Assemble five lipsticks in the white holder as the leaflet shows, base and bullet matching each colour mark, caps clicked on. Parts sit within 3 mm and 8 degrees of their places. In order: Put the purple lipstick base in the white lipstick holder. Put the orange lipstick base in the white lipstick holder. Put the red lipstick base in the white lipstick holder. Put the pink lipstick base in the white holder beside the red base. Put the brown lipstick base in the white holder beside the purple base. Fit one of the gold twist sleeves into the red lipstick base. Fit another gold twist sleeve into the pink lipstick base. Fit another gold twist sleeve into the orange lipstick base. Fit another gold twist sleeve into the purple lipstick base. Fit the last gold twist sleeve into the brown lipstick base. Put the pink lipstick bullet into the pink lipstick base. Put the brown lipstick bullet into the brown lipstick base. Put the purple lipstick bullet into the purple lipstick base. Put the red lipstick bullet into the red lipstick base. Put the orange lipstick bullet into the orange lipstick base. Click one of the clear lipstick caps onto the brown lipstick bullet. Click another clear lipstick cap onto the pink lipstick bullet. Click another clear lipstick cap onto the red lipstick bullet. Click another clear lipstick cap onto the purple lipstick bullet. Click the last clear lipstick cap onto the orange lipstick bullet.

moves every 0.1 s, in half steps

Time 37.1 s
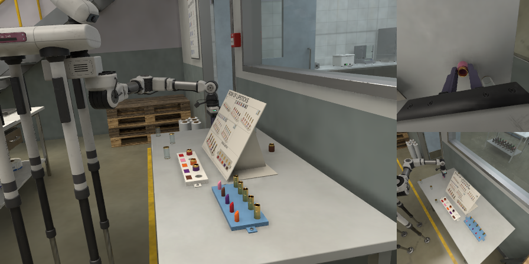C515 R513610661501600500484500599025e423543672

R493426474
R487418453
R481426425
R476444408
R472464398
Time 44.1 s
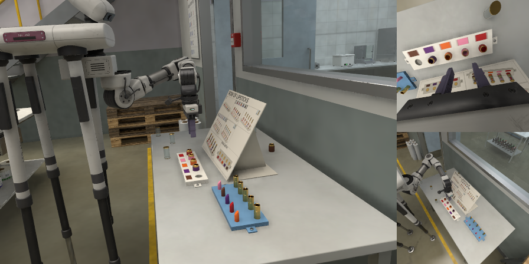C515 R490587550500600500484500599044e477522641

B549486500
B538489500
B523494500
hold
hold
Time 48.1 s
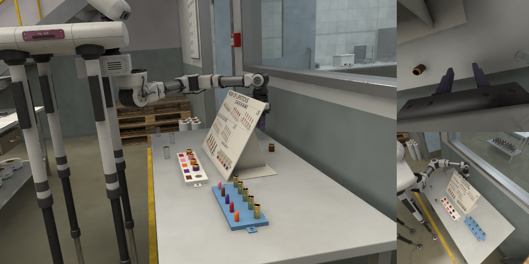C515 R568600604499600500484500599044e487544651

R535460390
R518456389e550484442
R508456393499500499500
R505464398
R503478417
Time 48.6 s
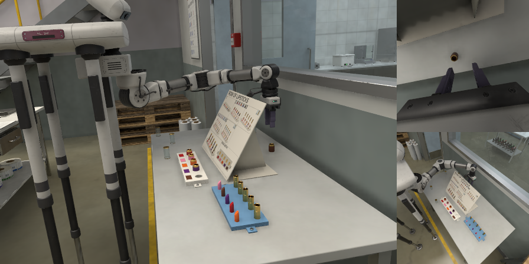C515 R572589577500600500484500599044e500539636

R502496439
R502512469
R501518489
R500514500
hold
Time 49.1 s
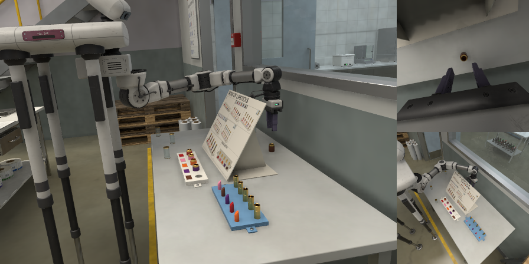C515 R572592571500600500484500599044e503540631

hold
hold
Re499482499
R501500499e497450494
Re493428493
Re492422488
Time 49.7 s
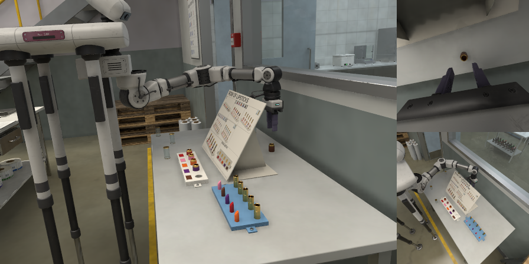C515 R572592571500600500484500599044e503531630

Re491422481
Re490422474
Re490426468
R500498497e492432464
Re491436460
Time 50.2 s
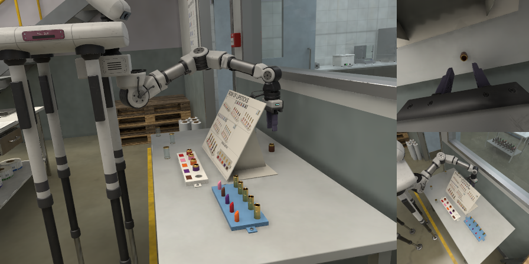C515 R572592571500600500484500599044e500512623

Re491440457
Re491446454
R500498500e493462466
hold
hold
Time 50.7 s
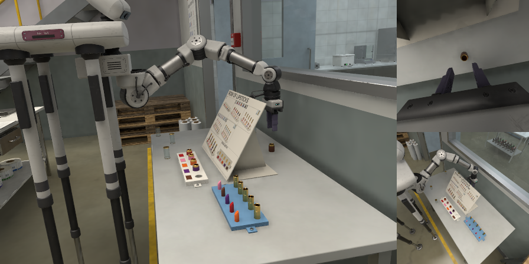C515 R572592571500600500484500599044e499501614

R500520500e505518509
R500542500e513536518
R500552500e515544522
R501548501e513542520
R500538500e510538517
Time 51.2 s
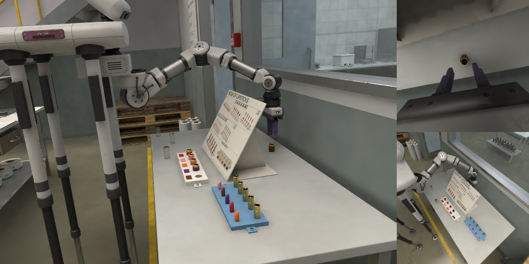C515 R572600571500600500484500599044e501509618

R500526500e506526513
R500514500e503512506
Re500504503
hold
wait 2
R499502501
